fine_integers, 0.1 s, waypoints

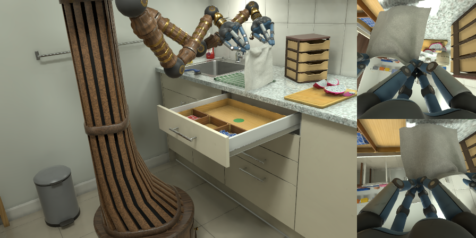R 652 73 1153, 50 -57 -66, 78 -4 62, 0, tips 0 -11 179, 14 -1 182, 2 8 182, -10 2 182. L 823 153 1153, 11 -74 -66, 47 62 -62, 0, tips 0 8 181, 10 1 184, -2 -10 184, -10 0 184. Base. Camera 108 -1552 1413, 9 93 -35, 99 -12 -8
65193,7307,115317,18130,13944,625,0,0,-1100,17937,1424,-91,18192,189,777,18180,-1010,206,18193,82284,15330,115285,5763,25518,-11026,0,0,826,18062,1017,112,18379,-202,-1001,18373,-961,34,18358,0,0,0

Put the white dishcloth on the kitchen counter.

66102,6038,114231,18069,13961,652,0,0,2090,15558,-3548,-46,14141,-20,-4058,14076,3866,25,13981,83276,14063,114198,5767,25505,-11042,0,0,-2672,15384,-4526,15,14062,-5,4600,13944,4493,33,14069,-3,-23,-11
